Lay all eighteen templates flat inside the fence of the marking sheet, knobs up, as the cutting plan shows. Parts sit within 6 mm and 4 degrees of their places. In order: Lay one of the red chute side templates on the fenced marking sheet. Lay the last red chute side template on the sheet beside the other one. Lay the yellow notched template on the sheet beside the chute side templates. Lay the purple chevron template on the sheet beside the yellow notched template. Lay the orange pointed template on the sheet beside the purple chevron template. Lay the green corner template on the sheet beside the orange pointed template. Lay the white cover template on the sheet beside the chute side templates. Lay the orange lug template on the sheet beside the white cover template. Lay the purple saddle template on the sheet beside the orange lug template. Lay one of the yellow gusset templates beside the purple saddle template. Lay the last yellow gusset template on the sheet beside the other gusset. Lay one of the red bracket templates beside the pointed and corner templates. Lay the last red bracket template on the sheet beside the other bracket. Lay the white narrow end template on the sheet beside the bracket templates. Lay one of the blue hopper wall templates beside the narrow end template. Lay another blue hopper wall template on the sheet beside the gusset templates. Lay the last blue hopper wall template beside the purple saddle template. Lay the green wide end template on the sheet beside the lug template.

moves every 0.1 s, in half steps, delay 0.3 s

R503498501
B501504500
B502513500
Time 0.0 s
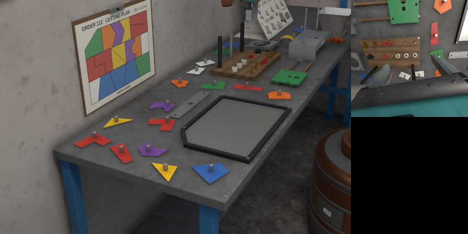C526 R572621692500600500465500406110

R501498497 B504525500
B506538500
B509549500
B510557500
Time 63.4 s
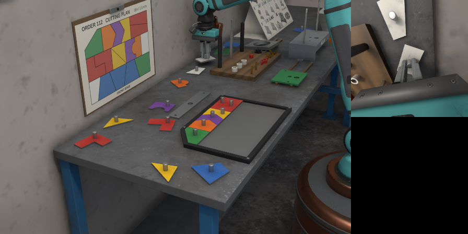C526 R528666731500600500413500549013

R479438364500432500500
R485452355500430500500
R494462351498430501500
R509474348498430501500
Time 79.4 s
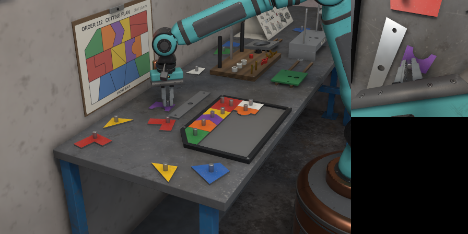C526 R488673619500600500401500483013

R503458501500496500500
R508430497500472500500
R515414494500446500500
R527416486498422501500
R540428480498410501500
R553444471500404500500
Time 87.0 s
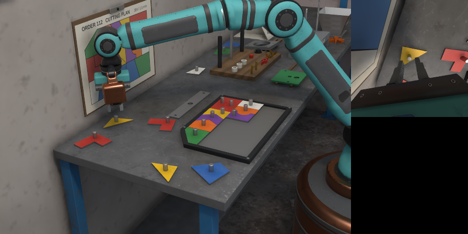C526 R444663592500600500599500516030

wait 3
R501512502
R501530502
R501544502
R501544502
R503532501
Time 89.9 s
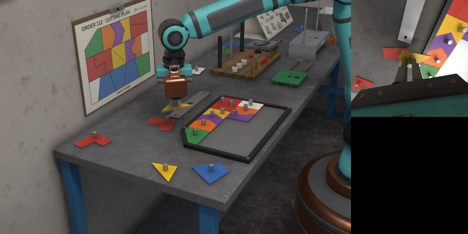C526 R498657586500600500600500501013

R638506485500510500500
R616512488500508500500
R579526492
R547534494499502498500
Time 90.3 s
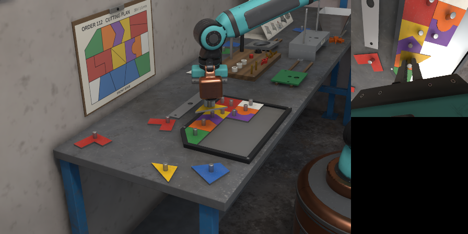C526 R526658583500600500600500494013

R522536497
R507532500
R504520502
hold
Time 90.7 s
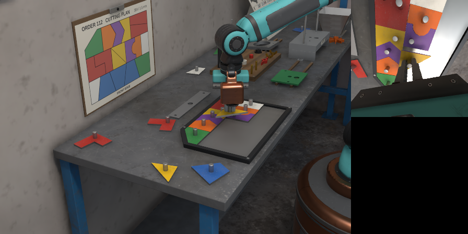C526 R539663581500600500600500491013

hold
hold
hold
R500506500
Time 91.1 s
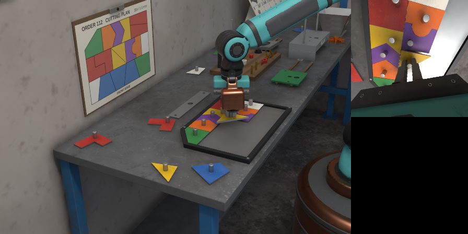C526 R540667581500600500600500491013

R499514498
R501520497500502500500
R502518499
R501512504
R501506509
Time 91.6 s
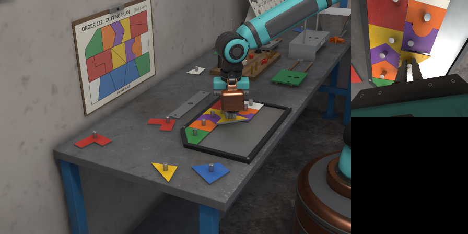C526 R539669581500600500600500491013

hold
hold
R501496502
hold
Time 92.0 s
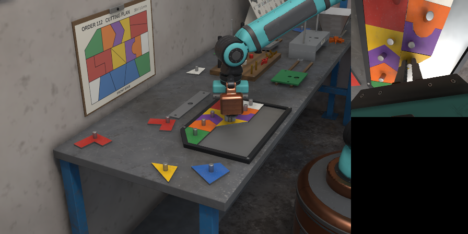C526 R539671582500600500600500490013

hold
R501498502500500500517
hold
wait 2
R503488501
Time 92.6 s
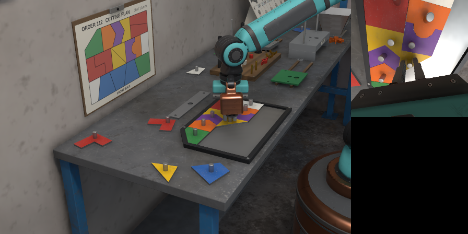C526 R539671582501600500600499490029

R503474501
R499458496500498500500
R491450487500496500500
R471452462500490500500
R449460433500484500500
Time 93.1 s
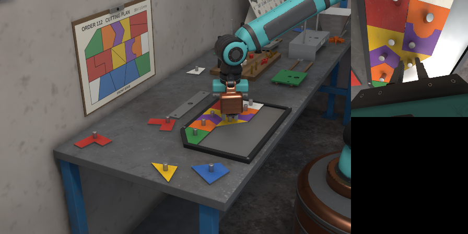C526 R539669582501600500600499490030

R428472406500478500500
R416482393500476500500
R412490386498474501500
R412496383498472501500
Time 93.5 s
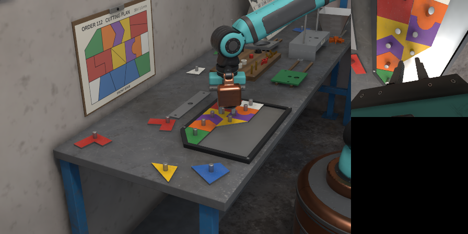C526 R534662576500600500600500496030

R412498383498472501500
R411498382498472501500
R411498384498474501500
R411498384498474501500
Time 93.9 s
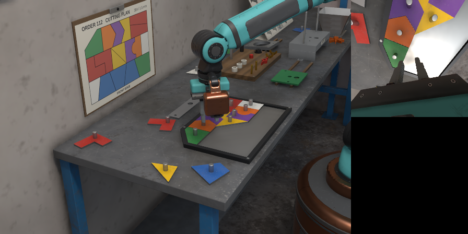C526 R519660556501600500599499511030

R417500390500474500500
R425502401500476500500
R438504417498480501500
R449506433498488501500
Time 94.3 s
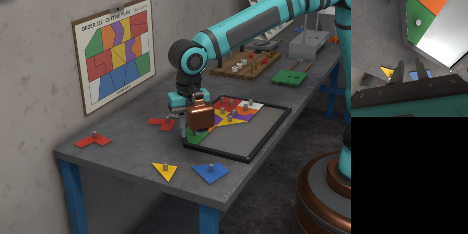C526 R503660535501600500596499528030

R464510452498492501500
R477512467
R488510482
hold
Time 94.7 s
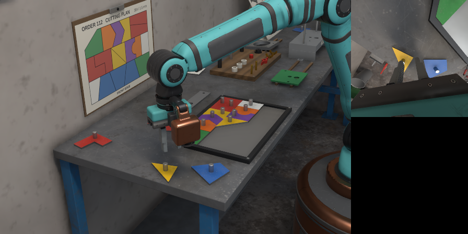C526 R491661519501600500592499540030

hold
hold
hold
hold
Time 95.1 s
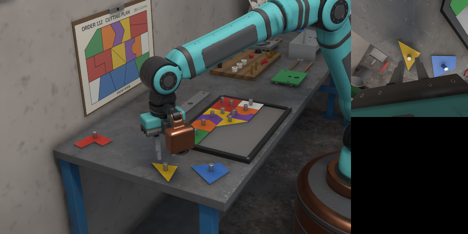C526 R487663514501600500591499541030

R501514502
R500532500
R500546500
R500546500
R501532502
R502518503501500502470
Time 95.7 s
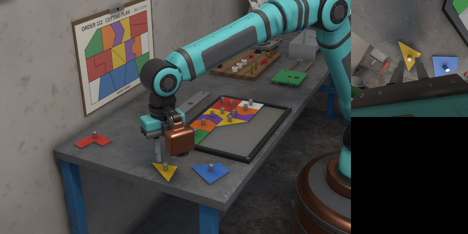C526 R487666514501600500591500541030

hold
R503498501
hold
R503494501
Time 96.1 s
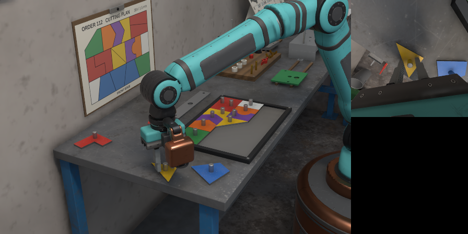C526 R487673514500600500591500541014

R503480501
R504460502500502500500
R507438507500510500500
R518428519500524500500
R545428547498548501500
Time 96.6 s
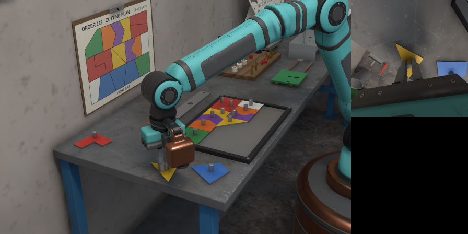C526 R487672514500600501591500541013

R574436575498570501500
R597450598500586500500
R607464609500594500500
R609476612500596500500
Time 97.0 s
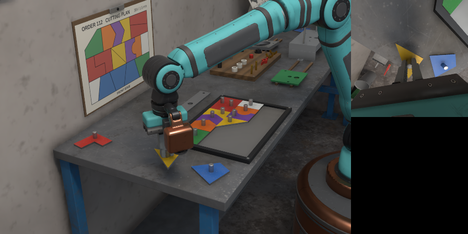C526 R490662517500600500596500529013

R610480614500596500500
R610482614500596500500
R610484614502596499500
R610490614502596499500
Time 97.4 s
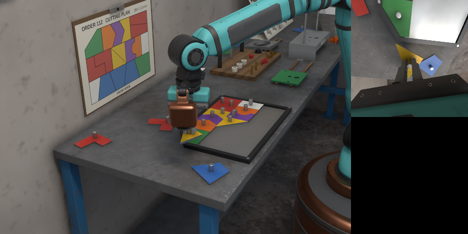C526 R507655536500600500596500473013

R608498610502594499500
R597518598500584500500
R578536582500568500500
R551554552502544499500
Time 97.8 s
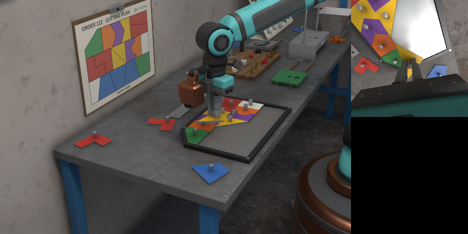C526 R526653556500600500565500424013

R528560530502524499500
R511552509
R505538504
R503520501
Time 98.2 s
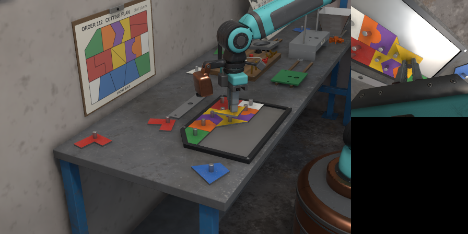C526 R541658571500600499525499403013

hold
hold
hold
R503506501
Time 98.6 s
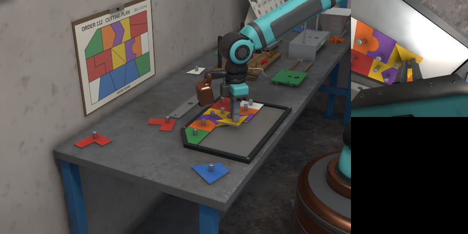C526 R542666573501600500521500402013

R503516501
R503522501
R503518501
R502512503
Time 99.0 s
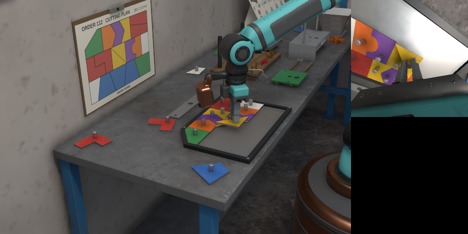C526 R542667573501600500521500402013

R501506504
hold
hold
hold
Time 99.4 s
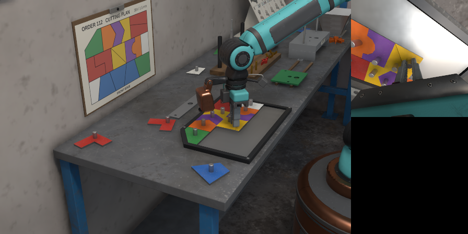C526 R542671573501600500521500402013

R501498502500500500517
hold
hold
hold
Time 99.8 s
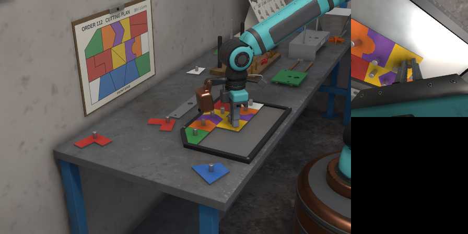C526 R542671573501600500521500402014

R503494501
R503480501
R500462500499498503500
R483448500499492503500
R460444498500482500500
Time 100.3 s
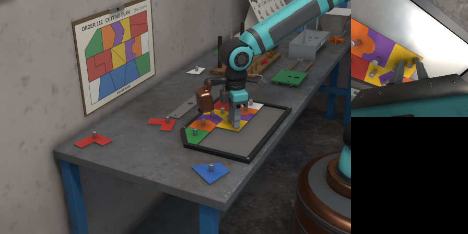C526 R542671573501600500521500402030

R416454495500466500500
R379468494500450500500
R353482492500440500500
R343490491500436500500
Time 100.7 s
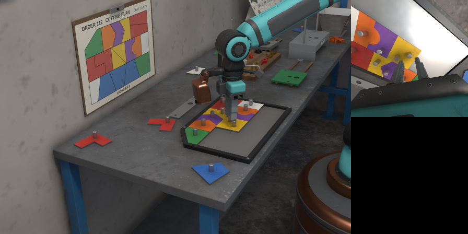C526 R537663573500600500528500404030

R342494490500434500500
R341496491500434500500
R342498490500434500500
R342498490501434502500
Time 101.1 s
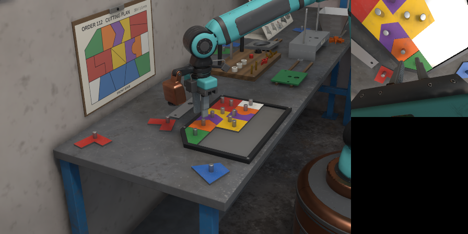C526 R511660571500600500561500420030

R342498490499434503500
R341498491499436503500
R341498491498436501500
R343500491500436500500
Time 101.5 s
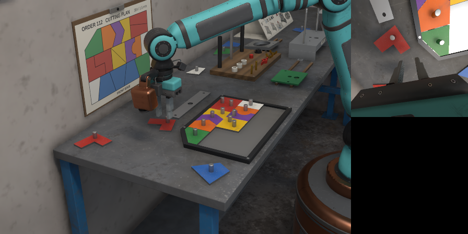C526 R479659568501600500590500456030

R352500490500438500500
R365502491501444502500
R389506494499458503500
R415508496499472503500
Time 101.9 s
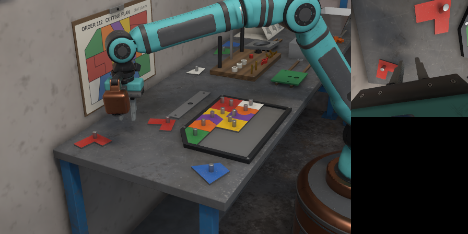C526 R454660566501600500599499490030

R443510498498486501500
R464510498500494500500
R483508500500498500500
hold
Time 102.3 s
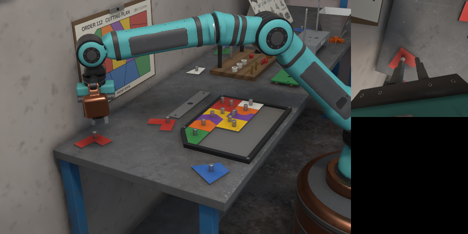C526 R434661565500600500599500514030

hold
hold
hold
R502514499
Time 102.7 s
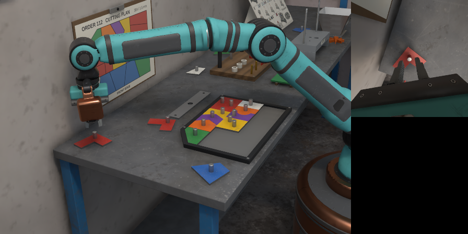C526 R431663564500600500599500516030

R502532499
R500546500
R501544502
R501530502
R503516501500500500470
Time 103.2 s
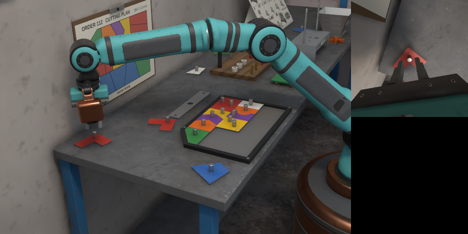C526 R431666564500600500599500516030

R503506501
R503500501
hold
R503496501
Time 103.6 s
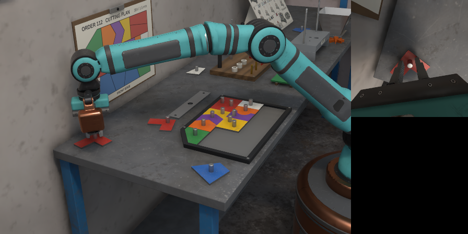C526 R430673564500600500599500516026

R503480501
R504460499
R513438501
R530428501500498500500
R569432501500494500500
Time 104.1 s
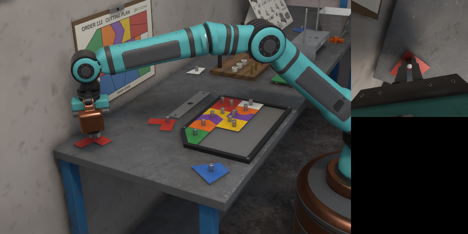C526 R430672564501600500599499516013

R608444501500492500500
R642464502500490500500
R656478501498490501500
R662490503500490500500
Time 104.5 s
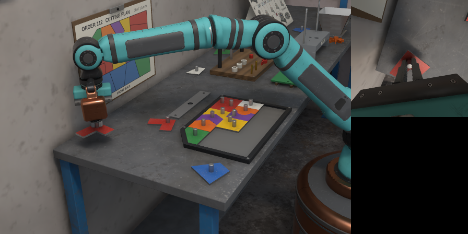C526 R437661564501600500598499518013

R664494501500490500500
R664496501500490500500
R664496501499490498500
R664494501499490498500
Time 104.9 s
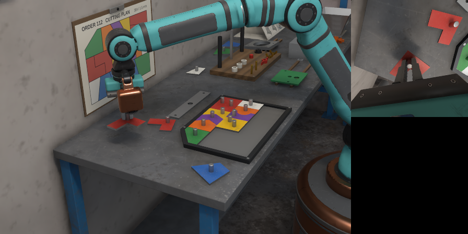C526 R461658565500600500597500524013

R663496500499490498500
R661496501499490498500
R656500501500492500500
R642506502500492500500
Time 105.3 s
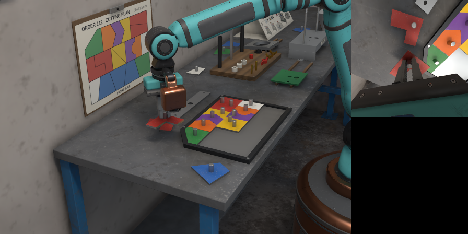C526 R490658565500600500596500530013

R621512499
R584524503501496497500
R552532501
R524536500
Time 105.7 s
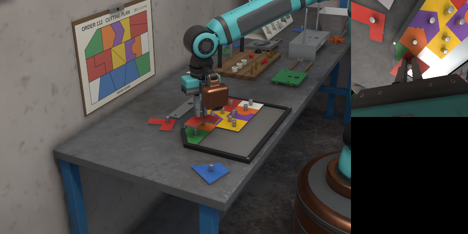C526 R518658565499600500594501535013

R510532500
R503518501
hold
hold
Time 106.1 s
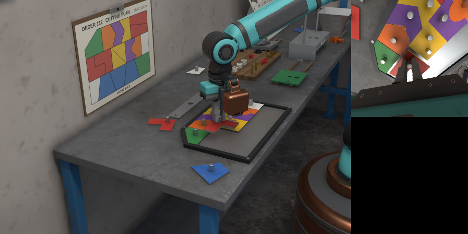C526 R529664565500600501593500537013

hold
R501506502
R501516502498502501500
R501520502
